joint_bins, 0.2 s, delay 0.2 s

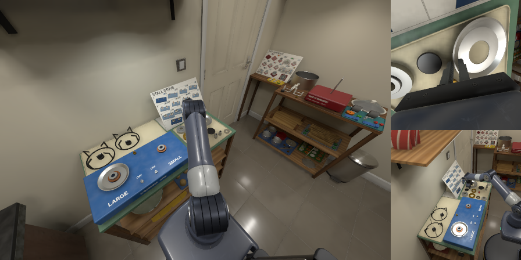R joints 32 73 40 -18 59 -22, 597 -409 22, -1 -31 -95, -4 -95 31, 15. Torso joints 521. Base. Camera 4 99 729, 54 -46 -71, -64 -76 0

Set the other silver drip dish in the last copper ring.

128 128 128 128 128 128 0 128 128 128 128
